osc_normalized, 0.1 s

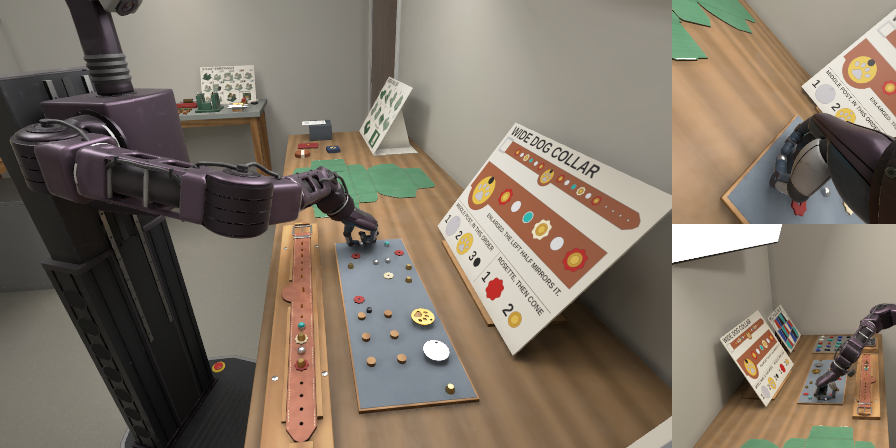R 484 156 888, 0 0 -100, 85 53 0, 2, tips 15 28 90, 16 49 91, 5 36 60, -8 33 53, -18 33 48. Camera 642 -545 1339, -26 84 -48, 96 28 -4

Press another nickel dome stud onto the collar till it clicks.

[-0.001, -0.003, 0.028, 0.000, 0.000, 0.000, 1.00, 0.000, 0.000, 0.000, 0.000, 0.000, 0.000, 0.000, 0.000, 0.000, 0.000, 0.006, -0.004, 0.000, 0.000, 0.000]
